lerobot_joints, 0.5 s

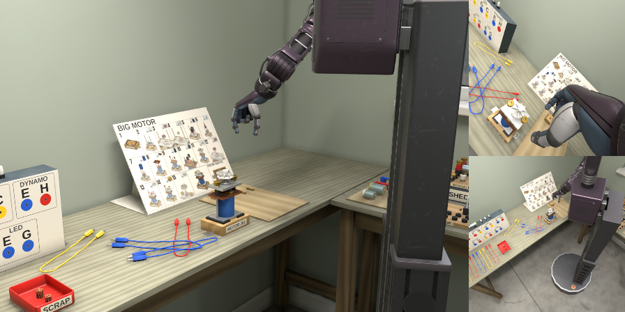R joints 40 86 -90 140 6 -64 104, 308 -292 285, 0 3 -100, 94 -34 -2, 29, tips 13 11 105, 13 68 105, 5 37 62, -8 33 56, -18 32 51. Torso joints 926. Base. Camera 84 1118 599, 17 -95 -26, -98 -18 0
{"j1.pos": 39.5, "j2.pos": 86.5, "j3.pos": -89.6, "j4.pos": 140.4, "j5.pos": 5.6, "j6.pos": -64.5, "j7.pos": 103.9, "grip.pos": 36, "thumb_x.pos": 12.7, "thumb_y.pos": 10.5, "thumb_z.pos": 104.7, "index_x.pos": 13.0, "index_y.pos": 67.6, "index_z.pos": 105.3, "middle_x.pos": 5.1, "middle_y.pos": 36.8, "middle_z.pos": 62.3, "ring_x.pos": -8.0, "ring_y.pos": 33.4, "ring_z.pos": 55.6, "little_x.pos": -17.9, "little_y.pos": 32.4, "little_z.pos": 50.6, "t1.pos": 925.8, "forward.pos": 0.0, "left.pos": 0.0, "turn_left.pos": 0.0}

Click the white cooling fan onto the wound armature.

{"done": true}
